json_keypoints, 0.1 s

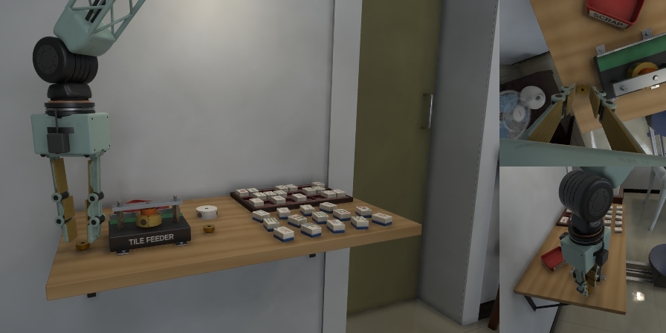R 703 749 45, 0 0 -100, -44 -90 0, 38. Camera -105 684 312, 92 -36 -18, -36 -93 0
{"arm": {"points": [703.1, 748.7, 165.1, 715.9, 775.0, 45.1, 690.3, 722.5, 45.1]}}

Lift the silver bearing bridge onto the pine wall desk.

{"arm": {"points": [703.0, 748.5, 209.4, 720.5, 772.1, 89.5, 685.9, 725.1, 89.4]}}
